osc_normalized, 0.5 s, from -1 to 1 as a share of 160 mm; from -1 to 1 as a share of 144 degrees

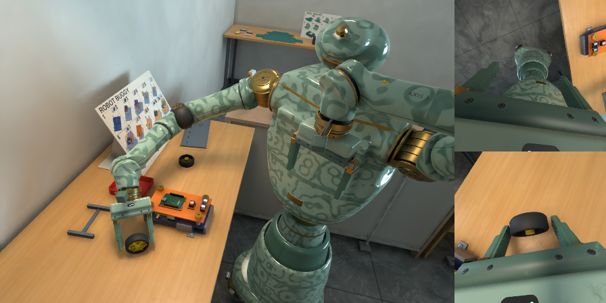R 607 -223 34, 28 65 -71, 92 -39 1, 74. L 334 102 349, 0 0 -100, 0 -100 0, 110. Base. Camera 817 278 728, -61 -55 -57, -71 70 9

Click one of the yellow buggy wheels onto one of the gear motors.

[0.005, 0.018, -0.027, -0.100, 0.041, 0.000, -0.35, 0.000, 0.000, 0.000, 0.000, 0.000, 0.000, -1.00, 0.000, 0.000, 0.000]
